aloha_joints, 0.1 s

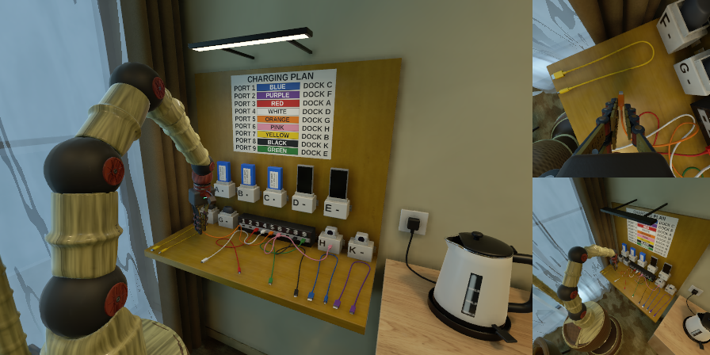R joints -17 12 27 93 12 42 -60, 588 211 75, 7 17 -98, 93 -37 0, 11. Torso joints 98. Base. Camera -181 -457 552, 87 42 -26, 43 -90 0
[-0.295, 0.217, 0.467, 1.617, 0.212, 0.729, -1.045, 0.08, 0.098, 0.000, 0.000, 0.000]

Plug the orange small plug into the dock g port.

[-0.303, 0.224, 0.459, 1.614, 0.161, 0.684, -0.733, 0.00, 0.098, 0.000, 0.000, 0.000]
